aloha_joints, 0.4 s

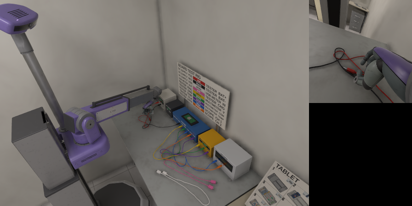R joints -22 73 274 16 -110 -129, 586 251 36, -11 -27 -96, -92 39 0, 4, tips 17 31 104, 18 64 105, 6 36 86, -8 31 78, -18 32 70. Torso joints 697. Base. Camera 27 -977 1098, 38 73 -57, 84 -53 -12
[-0.390, 1.271, 0.274, 0.284, -1.913, -2.247, 0.04, 0.017, 0.031, 0.104, 0.018, 0.064, 0.105, 0.006, 0.036, 0.086, -0.008, 0.031, 0.078, -0.018, 0.032, 0.070, 0.697, 0.000, 0.000, 0.000]

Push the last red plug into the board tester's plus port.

[-0.367, 1.233, 0.273, 0.279, -1.878, -2.259, 0.07, 0.018, 0.029, 0.104, 0.018, 0.065, 0.105, 0.006, 0.036, 0.086, -0.008, 0.031, 0.078, -0.018, 0.032, 0.070, 0.697, 0.000, 0.000, 0.000]
